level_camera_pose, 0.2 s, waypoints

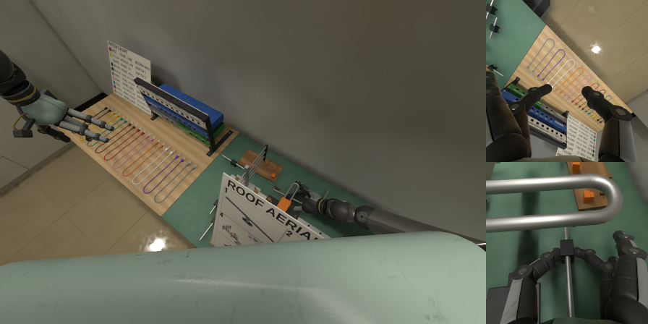R 228 807 295, -54 70 46, 61 -5 79, 15, tips 0 -17 144, 23 78 145, 0 16 145, -23 77 145. L -508 433 350, 0 100 0, -100 0 -5, 48, tips 0 33 145, 23 -103 129, 0 -32 146, -23 -102 129. Base. Camera 845, 0 85 52, 100 0 0
R557702324446570546561495579015t500500500i500500500m500500500r500500500 L373608338500600500400500495048t500500500i500500500m500500500r500500500 B500500500

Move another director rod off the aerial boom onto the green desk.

R559701321446570546561495579001t500525488m500464478 L373608338500600500400500494048t500501499m500499500
